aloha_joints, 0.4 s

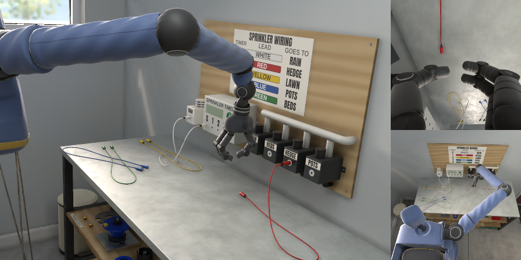R joints 111 52 -124 90 -68 18 -44, 821 -458 1051, 2 13 -99, -99 15 0, 24, tips 0 -24 158, 15 22 160, -15 22 160. Torso joints 801. Base. Camera -159 -1661 1583, 53 80 -27, 84 -54 6
[1.938, 0.912, -2.156, 1.563, -1.184, 0.312, -0.776, 0.16, 0.000, -0.024, 0.158, 0.015, 0.022, 0.160, -0.015, 0.022, 0.160, 0.801, 0.000, 0.000, 0.000]

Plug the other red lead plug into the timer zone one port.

[1.833, 0.888, -2.156, 1.505, -1.096, 0.279, -0.806, 0.16, 0.000, -0.024, 0.159, 0.015, 0.023, 0.160, -0.015, 0.023, 0.160, 0.801, 0.000, 0.000, 0.000]
